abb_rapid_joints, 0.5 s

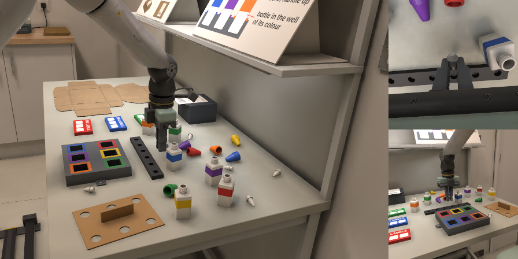R joints -5 36 13 98 -10 48 23, 557 134 43, -1 0 -100, 0 -100 0, 11. Torso joints 466. Base. Camera 292 -695 465, 37 84 -39, 92 -38 5
MoveAbsJ [-4.7,35.6,13.3,98.5,-10.4,47.7,22.5], vmax, fine, tool0;
g_MoveTo 10.6;
Set_torso [465.9];
Set_base [0.0,0.0,0.0];

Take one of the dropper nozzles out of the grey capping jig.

MoveAbsJ [-5.5,40.2,12.4,95.6,-11.2,45.4,22.8], vmax, fine, tool0;
g_MoveTo 1.2;
Set_base [0.1,0.0,0.0];
